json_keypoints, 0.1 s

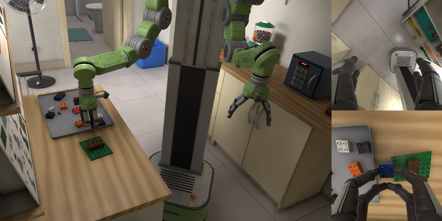R 447 -348 75, -2 0 -100, 73 68 -1, 25, tips 18 -20 146, 18 20 146, -18 5 140, -18 -5 140. L 354 292 205, 0 0 -100, 0 -100 0, 126, tips 18 74 147, 18 -74 147, -18 -74 147, -18 74 147. Base. Camera 1341 170 781, -83 -18 -53, -25 96 7
{"right": {"points": [448.9, -348.0, 195.1, 430.6, -363.3, 75.3, 463.5, -333.0, 74.8], "thumb": [18.4, -20.4, 146.1], "index": [18.4, 20.3, 146.1], "middle": [-18.4, 5.0, 140.4], "ring": [-18.4, -5.0, 140.4]}, "left": {"points": [354.3, 291.4, 324.5, 354.2, 218.5, 204.4, 354.3, 364.6, 204.7], "thumb": [18.4, 74.0, 146.6], "index": [18.4, -74.1, 146.5], "middle": [-18.4, -74.1, 146.5], "ring": [-18.4, 74.1, 146.5]}, "base": [0.0, 0.0, 0.000]}

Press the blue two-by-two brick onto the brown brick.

{"right": {"points": [503.4, -314.9, 197.2, 493.2, -325.8, 77.2, 513.6, -303.4, 77.2], "thumb": [18.4, 9.2, 132.1], "index": [18.4, -19.6, 124.3], "middle": [-18.4, -15.5, 128.2], "ring": [-18.4, 15.5, 128.2]}, "left": {"points": [354.1, 291.8, 324.4, 354.0, 218.8, 204.4, 354.0, 364.9, 204.4]}, "base": [0.0, 0.1, 0.000]}
